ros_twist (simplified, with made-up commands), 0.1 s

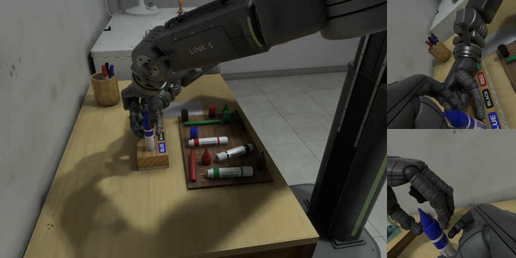R 575 114 829, -16 93 -34, 98 18 2, 17, tips 13 18 104, 13 60 105, 6 37 62, -9 34 53, -18 33 49. L 575 122 871, 4 2 -100, -40 92 0, 31, tips 13 -18 104, 20 -61 106, 6 -61 105, -8 -33 55, -18 -32 50. Base. Camera 555 682 1195, -13 -83 -54, -99 16 -1

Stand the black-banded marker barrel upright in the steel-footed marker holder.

right_twist: {linear: {x: -0.023, y: -0.089, z: 0.048}, angular: {x: -0.50, y: -0.54, z: 0.46}}
right_gripper: {position: 0.017}
right_thumb: {thumb_x: 0.000, thumb_y: 0.000, thumb_z: 0.000}
right_index: {index_x: 0.000, index_y: 0.000, index_z: 0.000}
right_middle: {middle_x: 0.000, middle_y: 0.000, middle_z: 0.000}
right_ring: {ring_x: 0.000, ring_y: 0.000, ring_z: 0.000}
right_little: {little_x: 0.000, little_y: 0.000, little_z: 0.000}
left_twist: {linear: {x: -0.020, y: 0.026, z: 0.140}, angular: {x: 0.00, y: 0.00, z: 0.18}}
left_gripper: {position: 0.031}
left_thumb: {thumb_x: 0.000, thumb_y: 0.000, thumb_z: 0.000}
left_index: {index_x: 0.000, index_y: 0.000, index_z: 0.000}
left_middle: {middle_x: 0.000, middle_y: 0.000, middle_z: 0.000}
left_ring: {ring_x: 0.000, ring_y: 0.000, ring_z: 0.000}
left_little: {little_x: 0.000, little_y: 0.000, little_z: 0.000}
cmd_vel: {linear: {x: 0.000, y: 0.000}, angular: {z: 0.00}}
